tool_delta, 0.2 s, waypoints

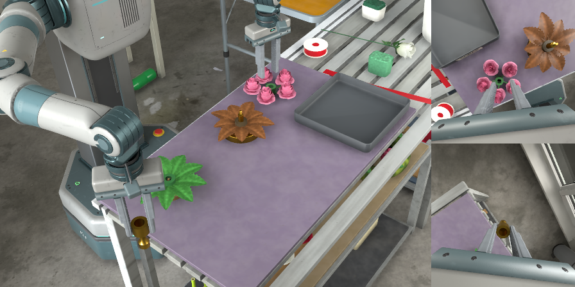R -217 880 738, -1 100 0, -99 -1 -16, 35. L 90 978 1409, 0 100 0, -85 0 -52, 39. Base. Camera 1086, -5 67 74, 100 7 0

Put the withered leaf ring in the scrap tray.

R500500500500500500465 L556599482500500500500 B500500500
